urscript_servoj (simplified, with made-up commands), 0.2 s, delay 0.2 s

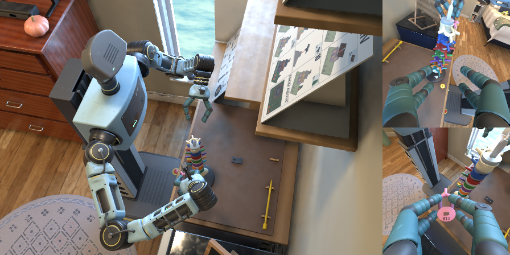R joints 64 61 -51 104 123 -107 7, 369 -208 1070, -43 46 -77, 73 68 0, 10, tips 18 -15 129, 19 11 128, -19 23 131, -19 -23 131. L joints 15 28 -8 137 86 -95 77, 338 60 1061, 1 -81 -59, -96 -17 23, 50, tips 19 33 131, 19 -33 131, -19 -32 131, -19 33 131. Torso joints 714. Base. Camera 589 -631 2257, -19 47 -87, 97 24 -8
right: servoj([1.1113, 1.0654, -0.8855, 1.8201, 2.1403, -1.8706, 0.1281])
right: rq_move(233)
right: set_thumb([0.018, -0.015, 0.129])
right: set_index([0.019, 0.011, 0.128])
right: set_middle([-0.019, 0.023, 0.131])
right: set_ring([-0.019, -0.023, 0.131])
left: servoj([0.2544, 0.4920, -0.1339, 2.3984, 1.4940, -1.6627, 1.3378])
left: rq_move(141)
left: set_thumb([0.019, 0.033, 0.131])
left: set_index([0.019, -0.033, 0.131])
left: set_middle([-0.019, -0.032, 0.131])
left: set_ring([-0.019, 0.033, 0.131])
set_torso([0.714])
set_base([0.000, 0.000, 0.0000])

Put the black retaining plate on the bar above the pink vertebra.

right: servoj([1.3587, 0.9145, -0.8374, 1.7694, 2.1882, -1.8524, 0.5952])
right: rq_move(234)
right: set_thumb([0.019, -0.015, 0.129])
right: set_index([0.019, 0.011, 0.127])
right: set_middle([-0.019, 0.010, 0.127])
right: set_ring([-0.019, -0.010, 0.127])
left: servoj([0.2625, 0.5286, -0.4045, 2.2832, 1.0759, -1.6465, 1.6280])
left: set_thumb([0.019, 0.033, 0.132])
left: set_middle([-0.019, -0.033, 0.131])
set_base([0.000, 0.000, -0.0001])
